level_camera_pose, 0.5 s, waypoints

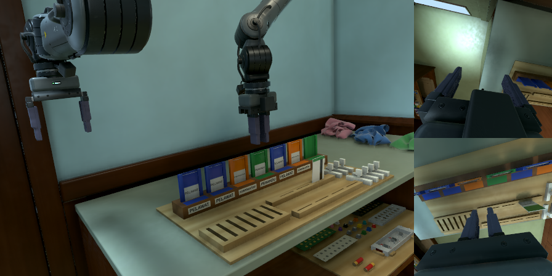R 128 175 790, 0 100 0, 84 0 54, 22. L -340 90 677, 0 100 0, 82 0 57, 94. Base. Camera 349, -2 20 98, 100 9 0
R532544448500600500584500554022 L415523419500600500582500557094 B500500500

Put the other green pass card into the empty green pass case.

R564545456500600500495500600022 L415522419
